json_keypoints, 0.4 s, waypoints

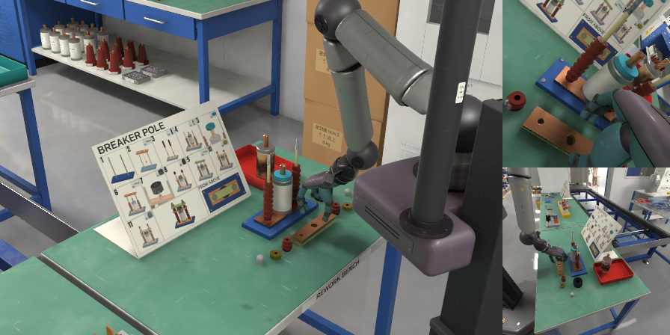R 455 56 862, 0 0 -100, 90 43 0, 50, tips 15 14 124, 24 79 125, 6 79 125, -10 40 66, -21 39 60. Camera -733 795 1756, 80 -37 -48, -42 -91 1
{"arm": {"points": [454.8, 55.6, 981.8, 423.3, 40.9, 861.8, 486.6, 70.8, 861.9], "thumb": [14.9, 14.3, 124.4], "index": [23.9, 79.3, 125.5], "middle": [6.3, 79.2, 125.1], "ring": [-9.8, 40.2, 66.4], "little": [-21.5, 39.2, 59.9]}}

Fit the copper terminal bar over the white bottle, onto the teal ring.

{"arm": {"points": [453.6, 55.5, 955.7, 422.1, 40.5, 835.6, 485.8, 70.7, 835.8], "thumb": [15.0, 14.3, 124.8], "index": [23.8, 78.8, 125.7], "middle": [7.0, 79.1, 125.6], "ring": [-9.8, 39.9, 66.5], "little": [-21.2, 39.2, 60.2]}}
